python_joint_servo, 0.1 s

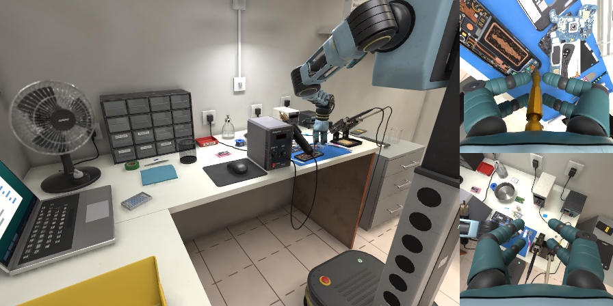R joints 74 80 -59 134 79 -68 121, 470 -222 1168, 58 27 -77, 42 -91 0, 35, tips 19 -26 131, 19 26 131, -19 26 131, -19 -26 131. L joints 58 0 -97 62 -117 70 29, 427 -46 788, 0 0 -100, 76 -65 0, 13, tips 19 15 109, 19 -14 109, -19 -14 109, -19 14 109. Torso joints 785. Base. Camera -353 844 1214, 82 -41 -39, -46 -89 -2
right.servo_j([1.284, 1.398, -1.025, 2.335, 1.379, -1.183, 2.106])
right.gripper.move(0.035)
right.move_thumb(0.019, -0.026, 0.131)
right.move_index(0.019, 0.026, 0.131)
right.move_middle(-0.019, 0.026, 0.131)
right.move_ring(-0.019, -0.026, 0.131)
left.servo_j([1.006, 0.004, -1.689, 1.089, -2.048, 1.225, 0.502])
left.gripper.move(0.013)
left.move_thumb(0.019, 0.015, 0.109)
left.move_index(0.019, -0.014, 0.109)
left.move_middle(-0.019, -0.014, 0.109)
left.move_ring(-0.019, 0.014, 0.109)
torso.move(0.785)
base.move(0.000, 0.000, 0.000)

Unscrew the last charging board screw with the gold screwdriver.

right.servo_j([1.284, 1.399, -1.025, 2.334, 1.379, -1.182, 2.105])
right.gripper.move(0.034)
right.move_thumb(0.019, -0.025, 0.131)
right.move_ring(-0.019, -0.027, 0.131)
left.servo_j([1.053, 0.046, -1.768, 1.157, -1.993, 1.183, -0.124])
left.move_index(0.019, -0.015, 0.109)
left.move_middle(-0.019, -0.014, 0.108)
